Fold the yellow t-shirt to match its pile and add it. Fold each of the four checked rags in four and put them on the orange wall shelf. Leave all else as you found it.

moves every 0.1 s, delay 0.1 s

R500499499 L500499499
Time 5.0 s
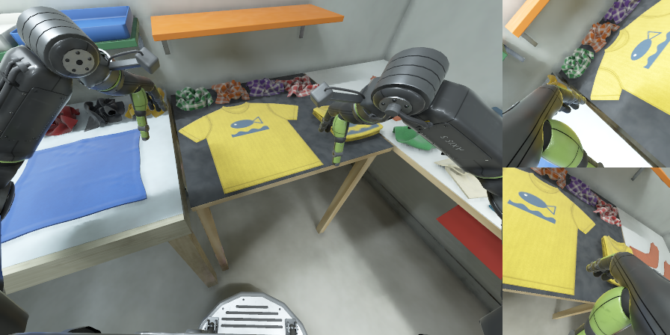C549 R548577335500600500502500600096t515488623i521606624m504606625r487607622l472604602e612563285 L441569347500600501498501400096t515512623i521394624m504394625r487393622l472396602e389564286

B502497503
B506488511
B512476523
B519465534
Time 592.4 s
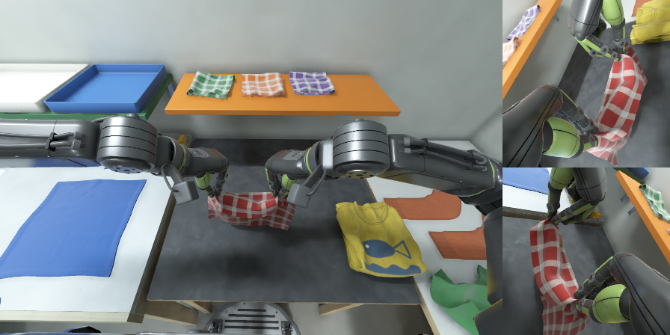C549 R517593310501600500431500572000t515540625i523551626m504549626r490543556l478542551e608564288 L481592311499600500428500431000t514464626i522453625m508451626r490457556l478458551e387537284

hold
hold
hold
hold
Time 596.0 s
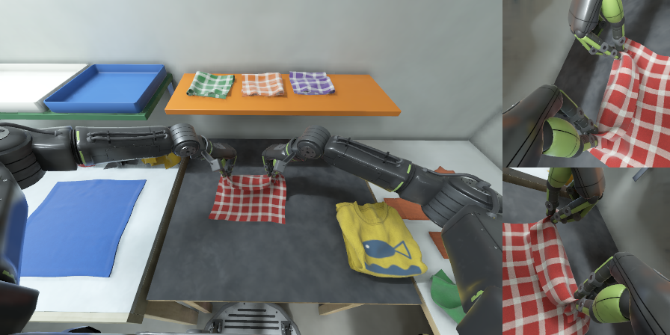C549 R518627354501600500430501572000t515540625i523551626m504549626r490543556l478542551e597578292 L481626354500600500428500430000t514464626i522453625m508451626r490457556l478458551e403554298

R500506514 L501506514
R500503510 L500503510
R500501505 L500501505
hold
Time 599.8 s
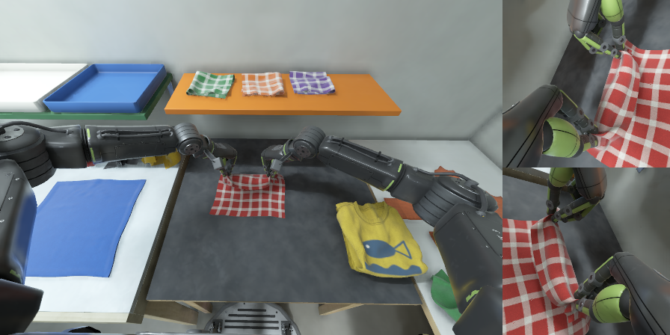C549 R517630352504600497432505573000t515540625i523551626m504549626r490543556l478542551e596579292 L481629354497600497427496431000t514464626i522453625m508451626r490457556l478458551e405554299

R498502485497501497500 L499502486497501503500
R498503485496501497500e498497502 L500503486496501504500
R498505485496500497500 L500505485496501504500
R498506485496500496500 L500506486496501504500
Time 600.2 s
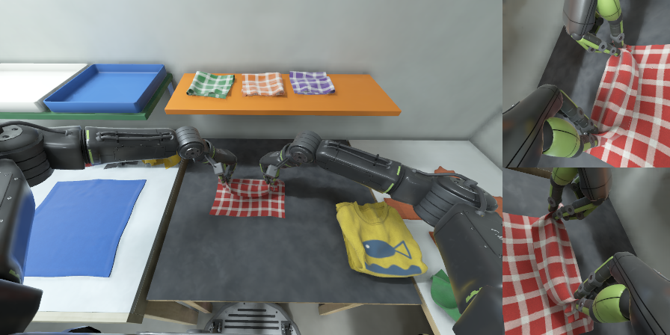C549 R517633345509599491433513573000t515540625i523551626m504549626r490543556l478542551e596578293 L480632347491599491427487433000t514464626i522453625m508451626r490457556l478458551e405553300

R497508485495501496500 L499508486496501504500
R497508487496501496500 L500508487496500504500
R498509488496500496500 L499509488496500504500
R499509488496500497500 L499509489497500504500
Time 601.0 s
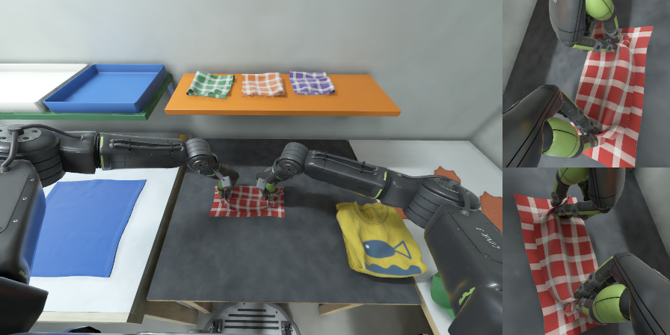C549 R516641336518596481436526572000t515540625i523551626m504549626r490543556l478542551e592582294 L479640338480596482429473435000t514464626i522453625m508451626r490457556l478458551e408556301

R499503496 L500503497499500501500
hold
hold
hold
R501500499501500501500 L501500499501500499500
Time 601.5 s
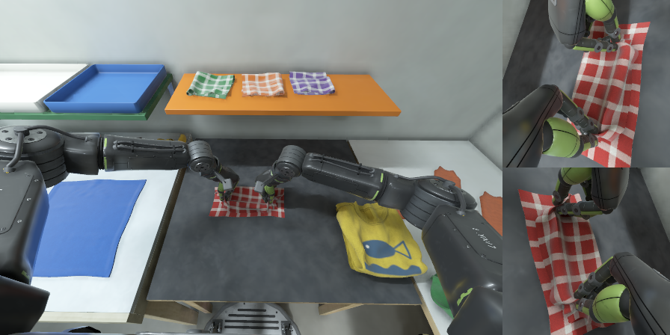C549 R515642336519596480436528572000t515540625i523551626m504549626r490543556l478542551e591582294 L479641338479596481429472435000t514464626i522453625m508451626r490457556l478458551e409556302

R501502499502501502500 L502502500502500498500
R501503499503501503500 L502504501503499497500e500501500
R501504500505501503500 L502504502504498496500e497503498
R502504500506502504500 L502503502505498495500e494506496
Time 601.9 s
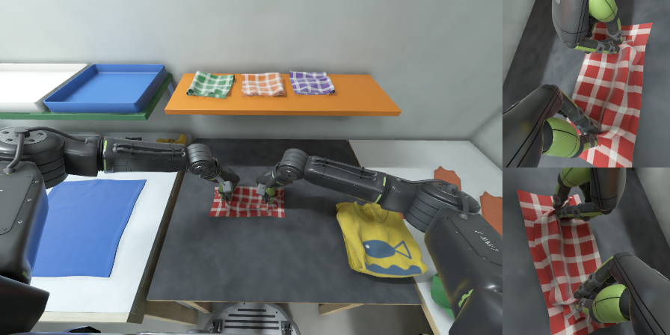C549 R516644336515598484436522574000t515540625i523551626m504549626r490543556l478542551e593583292 L480643339484598485429478433000t514464626i522453625m508451626r490457556l478458551e408557301

R501504499506502505500 L501503501506499494500
R501503498507501506500 L500504500507499494500
R501503498507501506500 L500504499506499493500
R502503498507502506500 L499504498506499493500
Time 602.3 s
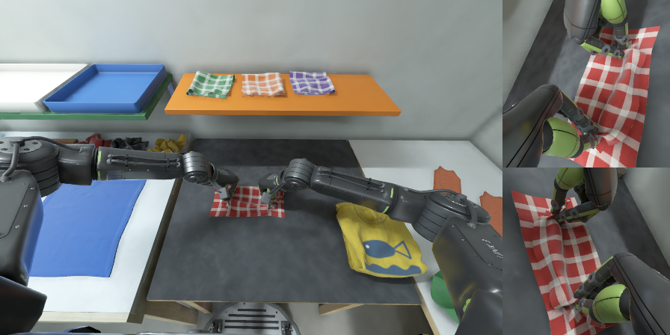C549 R516646336505600494436508577000t515540625i523551626m504549626r490543556l478542551e597586287 L481645340495600494428492431000t514464626i522453624m508451626r490457556l478458551e404561298

R501503498507502505500 L499503497506499494500
R501502498506501504500 L499502498505499496500
R501502498504500503500 L499502498504499497500
R501502498502500502500
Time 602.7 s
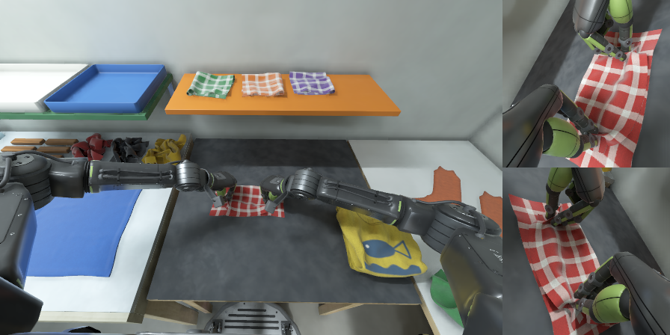C549 R516646336499600502437498578000t515540625i523551626m504549626r490543556l478542551e601589283 L481646340501600501429501429000t514464626i522453624m508451626r490457556l478458551e400566295

hold
hold
R500502499
hold
hold
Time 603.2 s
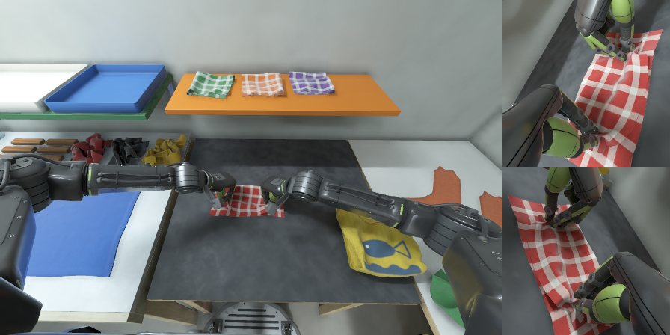C549 R516646336499600502437497578000t515540625i523551626m504549626r490543556l478542551e601589283 L481646340500600501429501429000t514464626i522453624m508451626r490457556l478458551e400566295

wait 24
R501501498i497489496 L499500498
R502501497t502517493i499493497m501495496r500500501l500499501 L498500497t503480493i500503499m498505496r500500501l500500501
R502501496t501500498i501507500m502509499r501497503l501499503 L497500497t502500498i503486503m499488500r500501504l501502503
R502501496t500484499i501519500m502520500r500498505l501498507 L497500496t501520499i503469502m499472500r500502508l501503505
R502500496t499479500i500522501m501518500r500498508l500499505 L498499496t501526499i501469500m500471500r500501505l500501504
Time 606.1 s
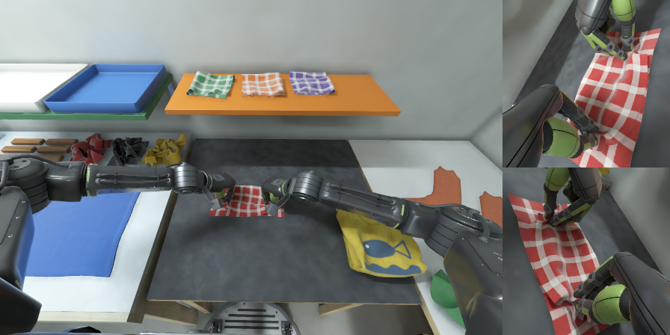C549 R516647335499600502437498578004t516539624i524557626m506558625r490540559l479540554e602589282 L480646339501600501429501429010t515466625i524443627m507440626r490459560l479460554e399566294

R503500496t499477500i499520499m500517500l500499502 L498500497i499474497m499478499l500501503
R503500497t500483499i498514498m500508500r500500504l500500502 L498500498t500510499i497481495m499491499r500500502
R502500497t500489499m500504500r500500502 L498499497t500502500i499495499l501500502
R502500496i500501500 L498498497i500501501r500500502l501500502
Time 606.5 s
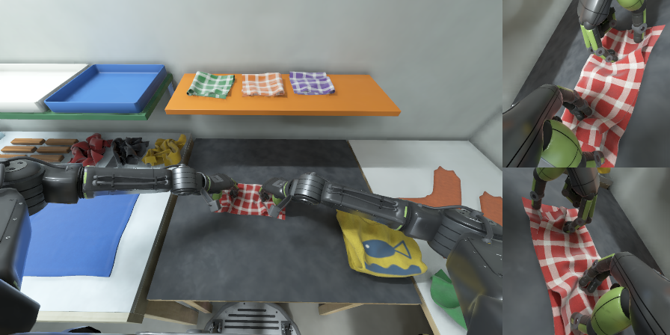C549 R517647334499600502437498578043t515517624i523577624m506573625r490540565l478540557e603589281 L479646338501600501429501429056t515488624i523415624m506419625r490459563l478461557e398566293

R502499496t500501500i501501501l501499502 L498499497r500500502
R503499496t501513500i501496501m500496500r500501499l501499500 L498499497l500500502
Rt501521498i500493500m500493498r500500497l501500498 L499499496r500501501
R502499497t501521497i499491499m500492498 L499499497
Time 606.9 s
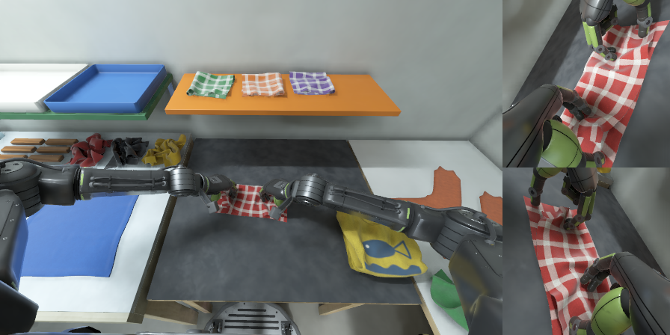C549 R518647333499600502437498578033t516525623i524575625m506570625r490540565l479539558e604589280 L478646337500600501429501429054t515488625i523418625m506419625r490459566l479461560e397566292

R502499497t501514497i499493499m500494498r500500497l501500497 L498499497
R501499498t500504500m500497500r500500497l500500498 L498499497
Rt499498502i500499500m500499501r500500497l500500498 L498499497
Rt499495502r500500497l500500498 L497499497
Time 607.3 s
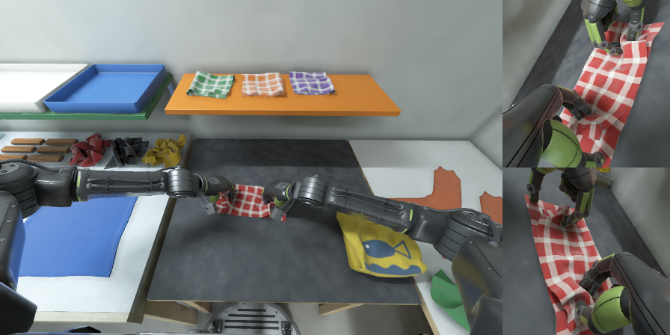C549 R519647332499600502437498578015t516536622i523569624m506564623r490540561l479539555e604589280 L477646336500600501429501429054t515488625i523418625m506419625r490460566l479461560e396566291

Rt499496502m500500501l500501498 L497499496
Rt500497501i501500501r500501499l500501499 L498499496
Rt500497501r500502500l500501501 L499499497
Rr500501502l500500502
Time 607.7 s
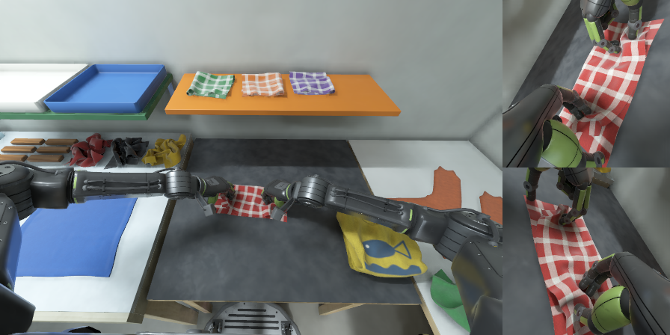C549 R519647332499600502437498578019t515533623i523569625m506565624r490540559l479540553e604589280 L476646335501600501429501429054t515488625i523418625m506418625r490460566l479461560e395566290

Rl500499503
Rr500500503 L500499499
Rm500500501r500500502l501499502
Rt500498501r500500502 L500498499
Rl501500501 L500495499t500492499i500504500m500504500r500500499l500500499
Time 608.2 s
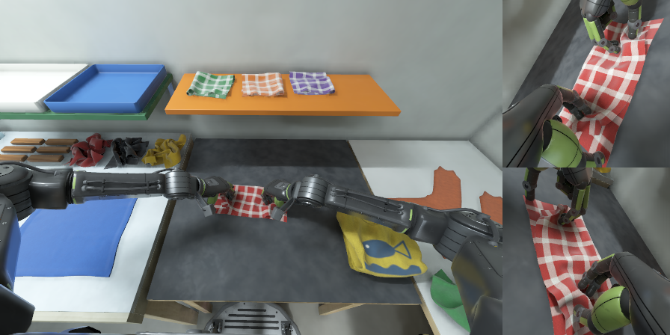C549 R519647332499600502437498578020t515532624i524569625m506565625r490541563l479539557e604589280 L476646335501600501429501429054t515488625i523418625m506418625r490460566l479461560e395566290

Rr500499502l500500501 L500491499t501485498i500507500m500507499r500500497l501500497
Rt500499500m500499500 L501487499t501481497i500510499m500510498e499490502
Rl500500501e500498502 L503486501500501500500t500505500i500499500m500499500r500500501l500500501
L510489503500506500500l500500502
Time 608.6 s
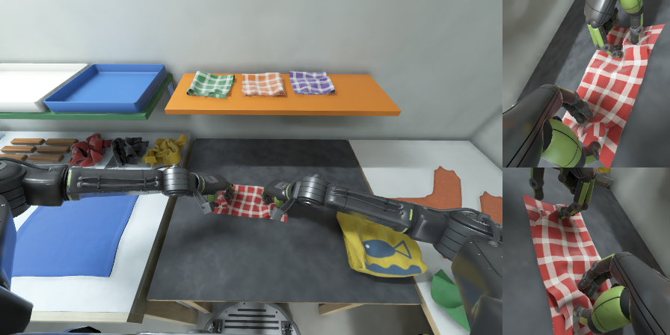C549 R519646332499600502437498578020t515531624i524569625m506564625r490540565l479539558e604589280 L476641335501600501429501430032t516473623i523426625m506426624r490460564l479461558e394562291

L515492505500508500500
L510496502500505500500
hold
hold
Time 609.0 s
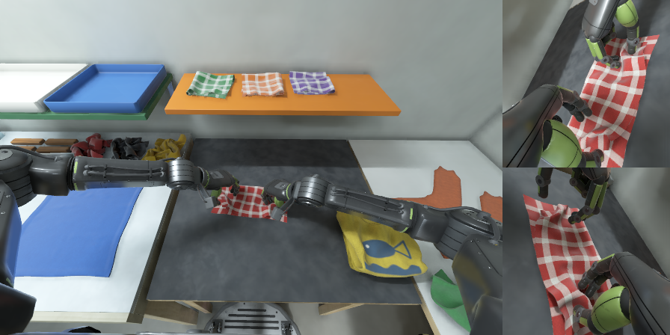C549 R518647332499600502437498578020t516531624i524569625m506564625r490540565l479539558e604588280 L480640336501600501424501435049t515485624i523421625m506421625r490460566l479461559e397560293

R500499499 L502499501500501500500
R500499499 L505500503500502500500
L508500505500503500500
L508501505500504500500
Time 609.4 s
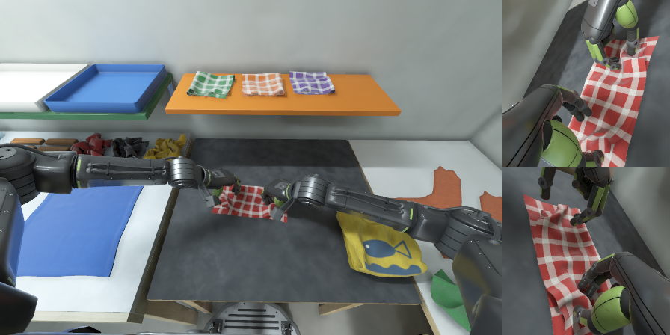C549 R519647332499600502437498578020t515531624i524569625m506564625r490540565l479539558e604588280 L482640338501600501422501438049t515485624i523421625m506421625r490460566l479461559e399559295

L508502504500505500500
L506503504500505500500
L506504503
L504507501501502500500
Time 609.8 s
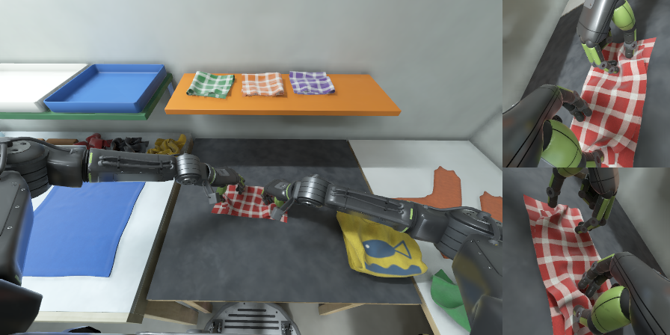C549 R518646332499600502437498578020t515531624i524569625m506564625r490540565l479539558e604588280 L485642340501600501418501442049t515485624i523421625m506421625r490460566l479461559e403559298

L503509500501502500500
L501509499
L500507498
L500505499
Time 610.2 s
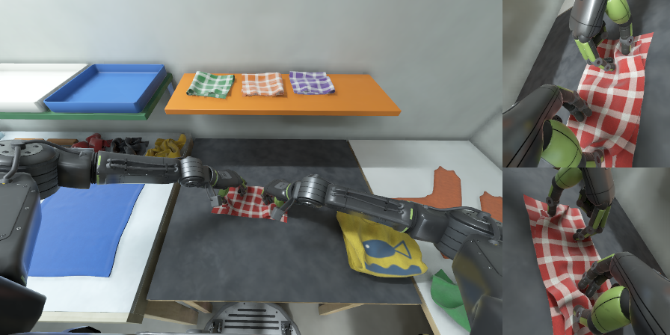C549 R518646332499600502437498578020t515531624i524569625m506564625r490540565l479539558e604588280 L485646340501600501417501444049t515485624i523421625m506421625r490460566l479461559e404561298

hold
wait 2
R501499498t500498500i500501500m500502500 L499500498t500512501i501487500m500488501
Rt500491501i500505500m500508500r500500501l500500501 L498500497t500525499i500476499m500478500
R502499497t500484501i500510500m500515500 L497501497t500528498i500475498m500480500
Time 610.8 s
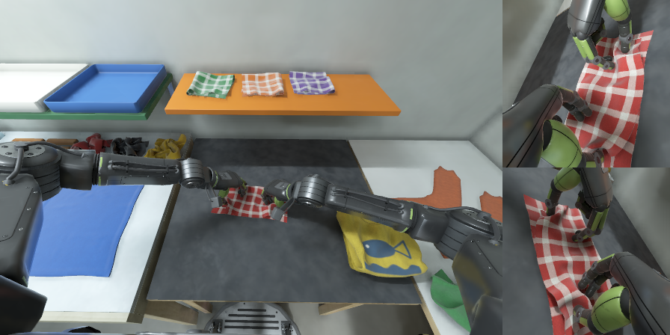C549 R519646332499600502437498578024t515529624i524570625m506566625r490540565l479539559e604588280 L485646340501600501417501444071t515496625i524409626m506411626r490460566l479461559e404562298

R502499497t500483500i500511500m500515500 L497501497t500523496i500487499m500485499
R502499497t499486500 L497500497t500511497i500499500m500490499
R502500497t499490499 L497500497t500501499i500504501m500493499
R502500497t500493500 L497500497t500494502i500504501m499500500
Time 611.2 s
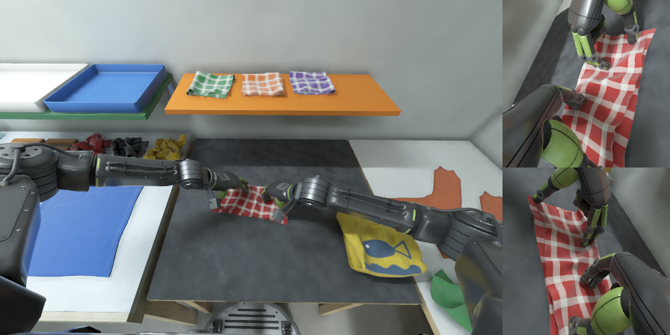C549 R520646331499600502437498578053t515513624i524581625m506581625r490540566l479539559e605588279 L484647339501600501417502444096t515517621i524397625m507395625r490460566l479461559e403562298

R501499496 L498499497t500479506i500510502m500513501r500500498l500500498
R501499496t500497500 L498499497t500472506i499514502m500518501r500500497
R502499497t500499500 L497499497t500482503i499509501m500513500l501500497
Rt500501500i500499500m500499500 L497501497t500493501i500503500m500504500r500500497
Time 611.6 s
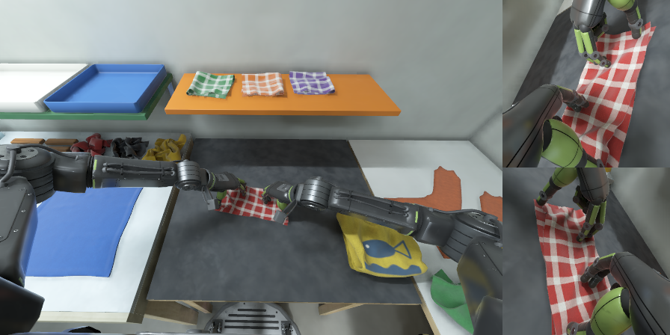C549 R520646330499600502437498578058t515508624i524581625m506581625r490540566l479539559e606588279 L483646339501600501417502444074t515497627i523409627m506408625r490460563l479461558e402562297

Rt500507500i500497500m500497500r500500499l500500499 L497502498t501501499r500500497l501499497
Rt501512500i500495500m500495499r500500497l501500497 L497501498t501504499i500499499
Rt500512499i500495499m500495499 L497501497t500506499i500499499m500498500r500499497l500499498
Rt500507500i500496500r500500497l501501497 L497501497r500499499
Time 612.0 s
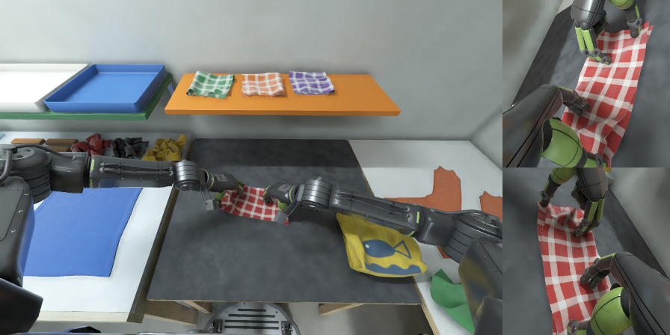C549 R520646330499600502437498578044t515518624i524577625m506577625r491540563l479539557e606588279 L482646338501600501417501444073t515497626i523408626m506409625r490460560l479460554e401562296

Ri500497500m500497500r500500497l500500498 L497501497t500504499m500499500r500499500l500500501
Rl500500498 Lt500503499r500500502
Rt500492500i500506500m500506501r499501504l500499504 Li500499500r500500503l500500502
Rt500490500i500507500r499501504 L499500498t501502499l500500502
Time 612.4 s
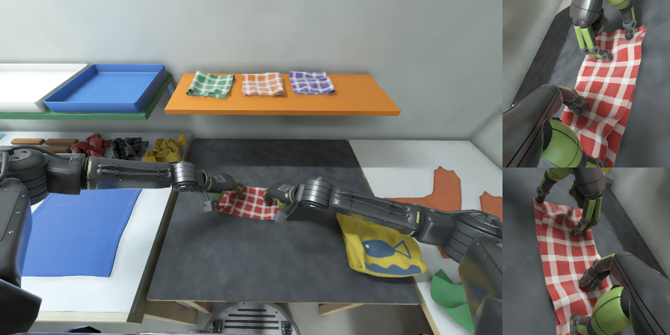C549 R520646330499600502437498578041t515519624i524575625m506575625r490540562l479539556e606588279 L481646338501600501417501444078t514501625i523408626m506408625r490459561l479460555e400562296

Rt500490500l500500504 Lr500500502
Rt500493500r500500502 Ll500501502
Rm500501500 Li500501500r500500502
L500500499m500501500
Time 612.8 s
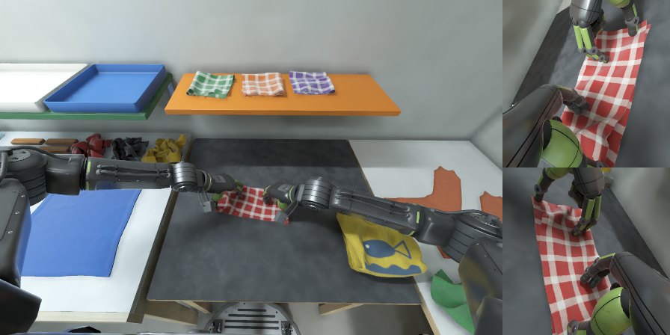C549 R520646330499600502437498578057t515509624i524581625m507581625r490540566l479539560e606588278 L481646337501600502417502444079t515502624i523407626m506408625r490459564l478461558e400562296

Rt500499500
L500497499
Rt500501500 L500493499
L502490500
Rt500502500 L505488502t500505500i500491500m500491500r500500502l500500502
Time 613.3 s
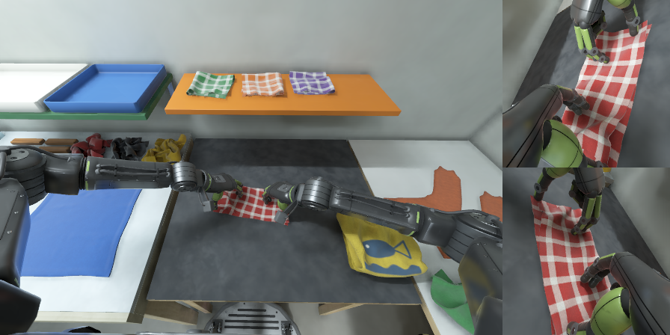C549 R520646330499600502437498578057t515509624i524581625m507581625r490540566l479539560e606588278 L481645337501600501417501444078t515502624i523408626m507408625r490459564l478461558e400561296

Rt500502500 L510491505e510493508
Rt500503500 L515496507t500504500
L513502506
L508507504
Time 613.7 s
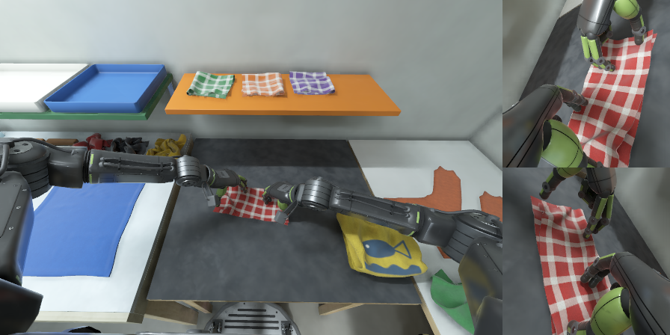C549 R520646330499600502437498578055t515511624i524581625m507581625r490540566l479539560e606588278 L486643340501600501417501444092t515507624i523399626m507400625r490459566l478461560e404559299

L503508501
L500508499
Rt500502500 L499505499
hold
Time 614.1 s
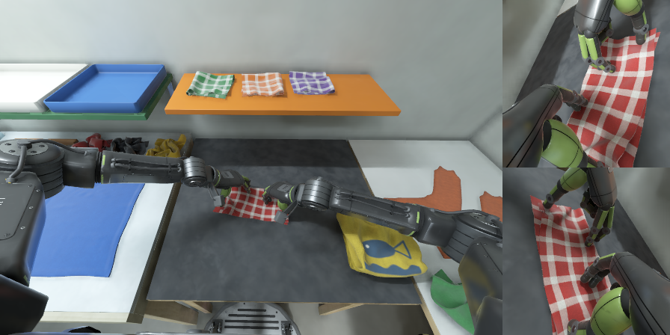C549 R520646330499600502437498578054t515512624i524581625m507581625r490540566l479539560e606588278 L487646341501600501417501444093t515507624i523399626m507399625r490459566l478461560e406562299

hold
hold
L499499499501501498500
L499498499502501497500t499500500
L498498499502500497500
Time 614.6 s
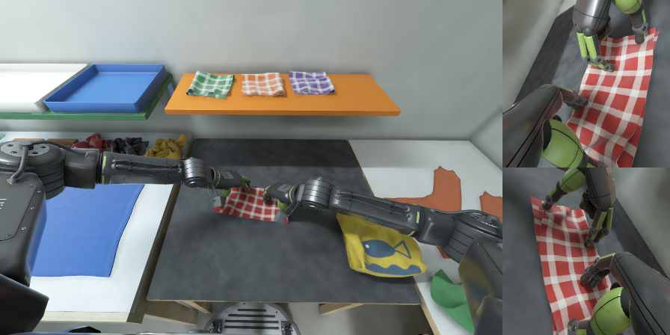C549 R520646330499600502437498578053t515513624i524581625m507581625r490540566l479539560e606588278 L487646341502600502417503444093t516507624i523399626m507399625r490459566l478461560e405562299

Rt499500500 L497498499502500496500
L496498498502500497500
L496499498
L496499498501500499500
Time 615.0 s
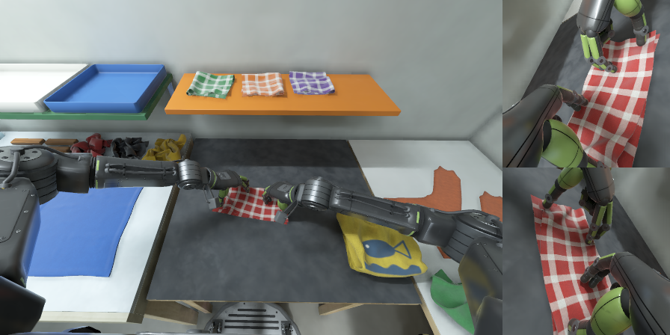C549 R520646330499600502437498578053t515513624i524581625m507581625r490540566l479539560e606588279 L486645341506600505417508444093t515507624i523399626m507399625r490459566l478461560e402563297

L494499497
Rt500499501 L493499496501500499500
L493500495501500498500
L495500496
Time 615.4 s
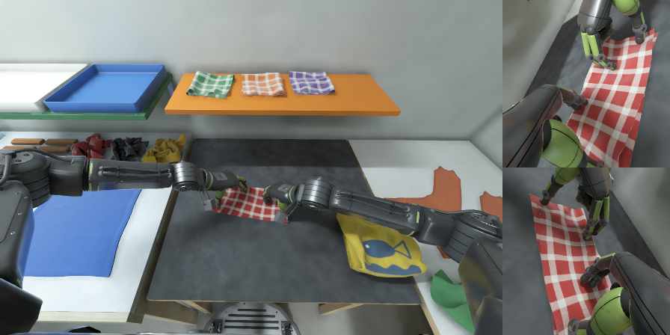C549 R520646330499600502437498578053t515513625i524581625m507581625r490540566l479539560e606588278 L483645340508599506417510444092t515506625i523399626m507399625r490459566l478461560e399564295

L495500497
R500500499 Lt500502500
Rt500498499 L499501498
Lt500503499
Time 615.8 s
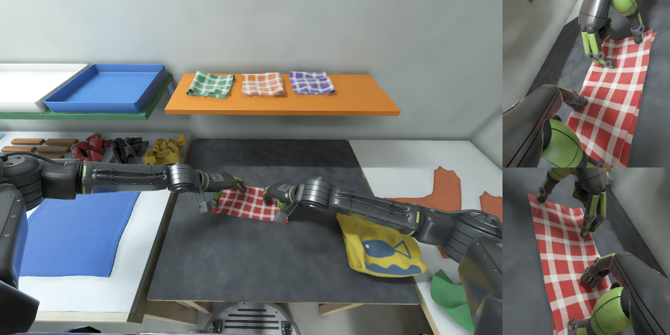C549 R520646330499600502437498578053t515513625i524581625m507581625r490540566l479539560e606588279 L482645339508599506418510444091t515506625i523399626m507399625r490459566l478461560e398563294

hold
R500498499t499500500i500499500m500499500 L499500499t500497500i500505500m500506500
R500493499t500506500i500497500m500497499r500500499l500500499 L499494499t500489500i500511500m500512500
R500487499500499500500t500512499i499494500m500494499r500500497l500500497 L499488498t500488500i500510499m500512500
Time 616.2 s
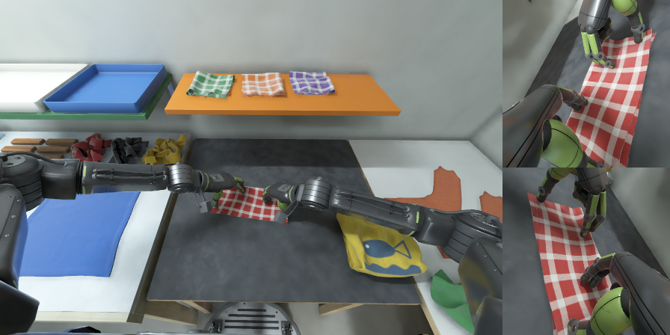C549 R520646330499600501437498578053t515513624i524580625m507581625r490540566l479539560e606588279 L482645339508599506418510444087t515505625i523402626m507403625r490459566l478461560e398563294

R498485500500495500500t501514499i499493500m500493499l501500497 L499484498501498498500t500490499i500509499m500510500
R497487501501491501500t500496500i500502500m500501500r500500501l500500501 L497483497502497498500t500497500i500504500m500505500
R494490502501488501500i501504500m500504501l500500502 L493485494502496497500i500501500m500501500
R492493503500488500500m500504501 L491489494502496497500t500492500i500504500m500503500r500500499l501500499
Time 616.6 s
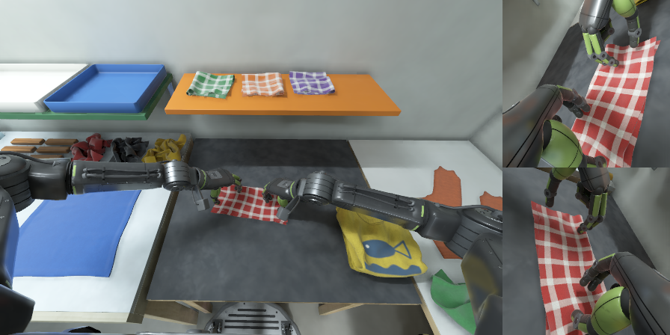C549 R519641331498600502429497570045t515518624i523578625m507578625r490540565l478539559e607584280 L480638338511599508420514441065t515494625i523413625m506414625r490459566l478461560e393562290

R494495502500493500500 L494494496t500497500i500503500m500501500r500501500l501500500
Lt500492499i500505500m500505499r500500499l500500499
Lt500502500i501500500m500499500r499500500l500500501
Lm500499500
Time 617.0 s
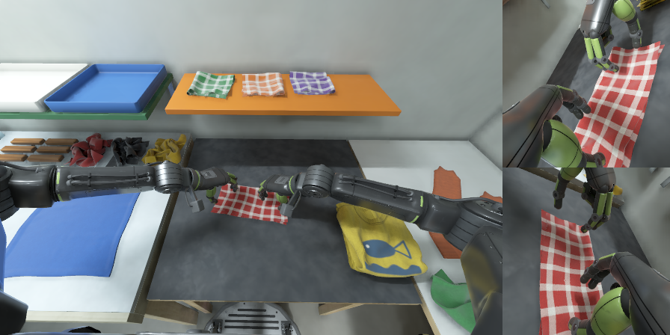C549 R518640331498600502424498565050t515514624i524579625m507579625r490540566l478539559e607583282 L479637337512599509421515440055t515487624i523417625m506418625r490460566l479461559e391563288

R499499500500499500500 L499497498500499500500i500499500
R495498501500496500500 L495495496501498499500
R491497503500493500500 L490493493502497498500
R488497504500490500500 L486490491502496498500l500500499
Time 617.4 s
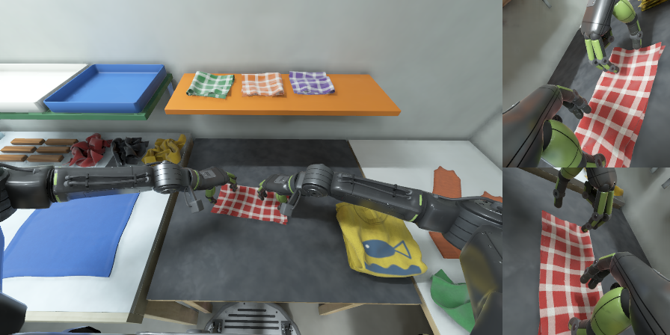C549 R516639332498600502422498562050t515514624i524579625m507579625r490540566l478539559e605582284 L477635337513599510423517439060t515491625i524416625m506416625r490460566l479461560e388563285

R487498504500488500500 L484488490502495497500
R487499504500487500500 L483488489503495497500
R488499504500488500500 L483488489502495498500
R489499504500490500500 L484487489502496498500
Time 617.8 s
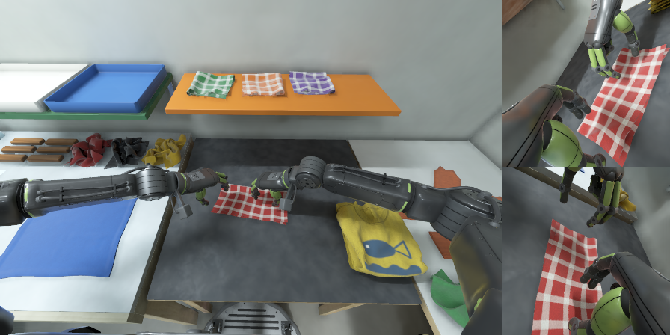C549 R511639334498600501412498547050t515514624i524579625m507579625r490540566l478539559e600580289 L471631333516598515428522434060t515491625i523416625m506416625r490460566l478461559e381563275

R489500503500491500500 L484487489502496498500
R489501503500492500500 L483486489502496498500
R490501503500492500500 L482486488502496498500
R491502503500492500500 L482486488502496498500
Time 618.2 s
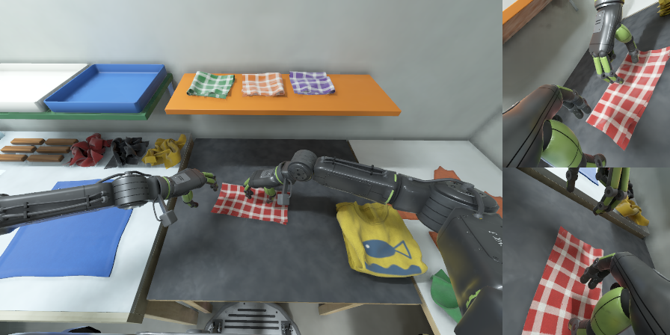C549 R506640336499600501406499535050t515514624i524579625m507579625r490540566l478539559e595580292 L463625329518597519433526430060t515491625i523416625m506416625r490460566l478461559e375561264

R491503502500492500500 L482487488502496498500
R491503502500492500500 L482486488502496498500
R492503501500492500500 L484487490501496499500
R494502500500494500500e491499505 L488490492501497499500
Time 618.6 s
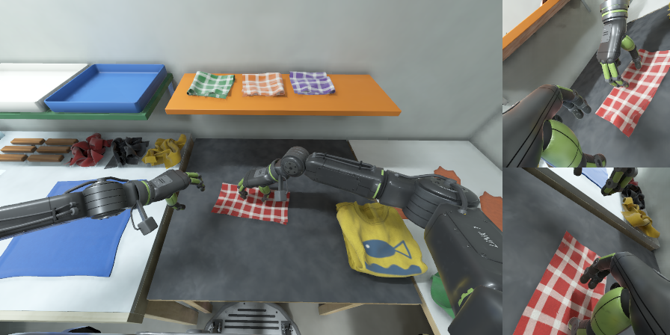C549 R502641337499600500403499523050t515514624i524579625m507579625r490540566l478539559e590581295 L455620324519595523438530427060t515491625i523416625m506416625r490460566l478461559e371558253

R498501500500497500500 L494494495
R500500500 L498497497
hold
hold
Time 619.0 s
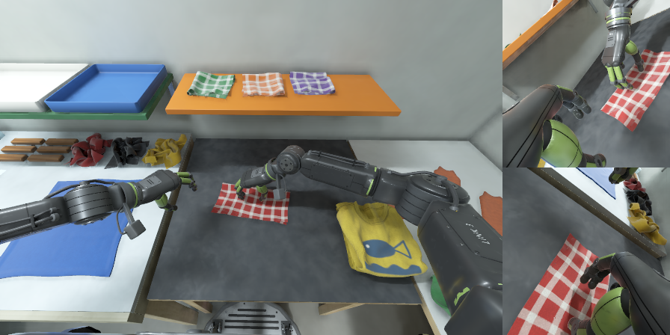C549 R501642338499600500402499519050t515514624i524579625m507579625r490540566l478539559e589581296 L452618323520595524440531426060t515491625i523416625m506416625r490460566l478461559e370556250

hold
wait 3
R502499499
hold
hold
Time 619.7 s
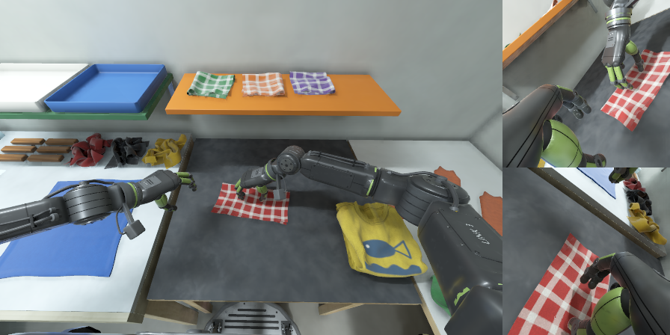C549 R501642338499600500402499519050t515514624i524579625m507579625r490540566l478539559e589581296 L452618323520595524440531426060t515491625i523416625m506416625r490460566l478461559e370556250

hold
R501502499
R501505499
R501507499
R501507500
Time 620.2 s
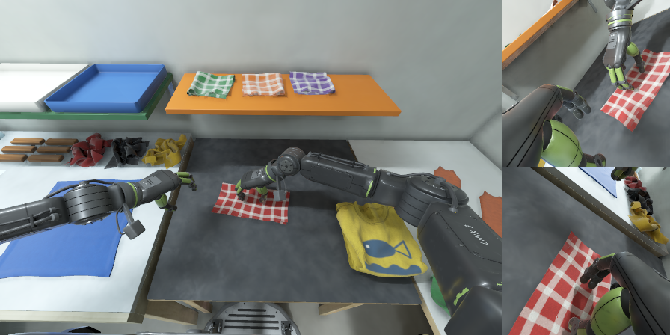C549 R501644338499600500402499519050t515514624i524579625m507579625r490540566l478539559e589582295 L452618323520595524440531426060t515491625i523416625m506416625r490460566l478461559e370556250

R501507500
R501506500
R501504499
hold
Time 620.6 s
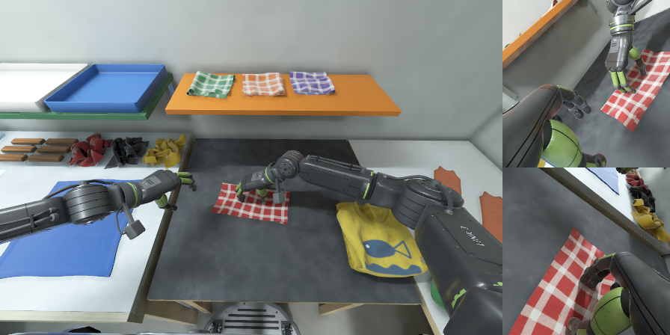C549 R501647338499600500402499519050t515514624i524579625m507579625r490540566l478539559e588583295 L452618323520595524440531426060t515491625i523416625m506416625r490460566l478461559e370557250

hold
Rt500501500
R502501499t500506500i500495500m500495500
hold
Ri500495500m500495500
Rt500504500i500495500m500495500
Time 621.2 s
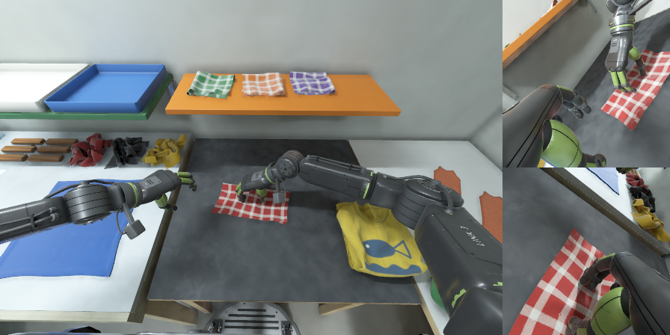C549 R501647338499600500402499519042t515517624i524575625m506575625r490540566l478539559e588583295 L452618323520595524440531426060t515491625i523416625m506416625r490460566l478461559e370557251

Rt500504500i500495500m500495500
Rt500504500i500495500m500495500
Rt500504500i500495500m500495500
Rt500504500i500495500m500495500
